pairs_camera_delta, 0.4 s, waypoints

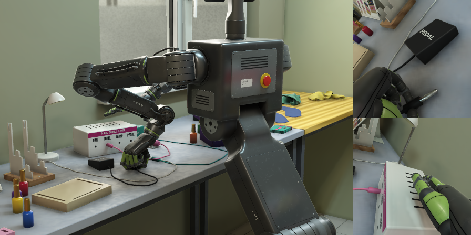R -182 27 2252, -18 98 -9, -96 -20 -21, 29, tips 55 104 75, 27 143 97, 5 153 103, -18 145 97, -40 123 85. L -144 189 1968, 1 98 20, 89 -10 44, 2, tips 17 -35 106, 18 -59 107, 7 -44 67, -10 -40 59, -21 -39 53. Base. Camera 573, 0 -98 -20

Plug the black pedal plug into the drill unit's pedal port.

R: position x=+1 y=+6 z=+0 grip=-1 thumb thumb_x=+0 thumb_y=+0 thumb_z=+0 index index_x=-1 index_y=+0 index_z=+0 middle middle_x=+0 middle_y=+0 middle_z=+0 ring ring_x=+0 ring_y=-1 ring_z=+1 little little_x=+0 little_y=-1 little_z=+0 | L: position x=+0 y=-36 z=-2 rotation rx=+0.0 ry=+0.3 rz=-0.3 grip=-2 thumb thumb_x=+1 thumb_y=-6 thumb_z=-2 index index_x=+1 index_y=+7 index_z=-3 middle middle_x=+0 middle_y=-1 middle_z=-3 ring ring_x=+0 ring_y=-2 ring_z=-3 little little_x=+0 little_y=-1 little_z=-1 | base forward=+0 left=+0 turn_left=+0.0
